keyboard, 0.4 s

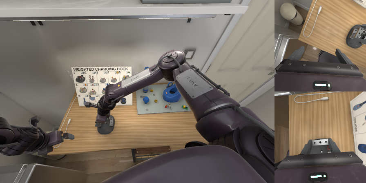R -251 604 290, -49 87 -3, -7 0 100, 56. L -387 539 142, -9 97 22, 92 0 40, 110. Base. Camera 674, 0 75 67, 100 0 0

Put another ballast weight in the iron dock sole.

R> d1 w2 x10
